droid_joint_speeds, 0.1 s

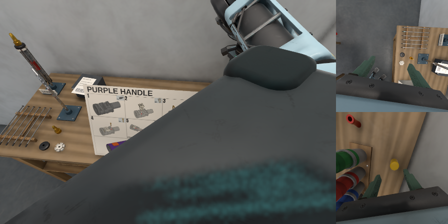R joints 110 28 130 69 -118 -54 24, 350 -675 132, 0 2 -100, 95 -33 0, 62. L joints 108 33 -95 72 -96 88 73, 602 263 324, 17 12 -98, 56 -83 -1, 90. Torso joints 503. Base. Head -40 54. Camera 89 -47 659, 45 -38 -81, -64 -77 0

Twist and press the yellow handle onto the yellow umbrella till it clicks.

[-0.42, -0.02, -0.02, -0.28, 0.32, -0.06, -0.49, 0.44, 0.00, 0.00, 0.00, 0.01, 0.00, 0.00, 0.01, 0.18, 0.002, 0.000, 0.000, 0.00, 0.00, 0.00]
